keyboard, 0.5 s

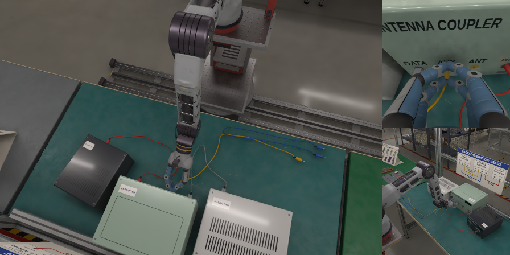R -126 1021 200, -27 53 -80, -95 0 32, 0, tips 18 -3 146, 18 6 148, -18 9 147, -18 -6 147. Base. Camera 1092, -5 91 41, 100 6 0

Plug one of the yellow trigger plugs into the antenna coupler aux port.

> a3 r1 s10
